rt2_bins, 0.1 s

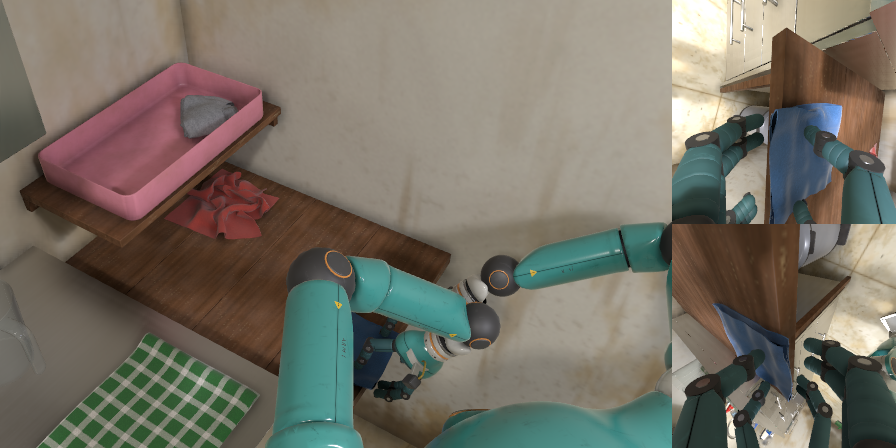R 481 -32 829, 11 72 -68, -56 -52 -64, 42, tips 0 -30 146, 12 29 147, -12 30 147. L 421 38 833, 28 61 -74, 56 52 64, 44, tips 0 31 145, 12 -30 147, -12 -30 146. Base. Camera -221 311 1848, 70 -22 -68, -28 -96 2

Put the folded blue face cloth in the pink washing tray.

0 128 128 128 128 128 128 184 128 132 127 128 125 127 128 126 127 128 128 128 128 128 128 179 128 128 128 128 128 128 128 128 128 128 128 128
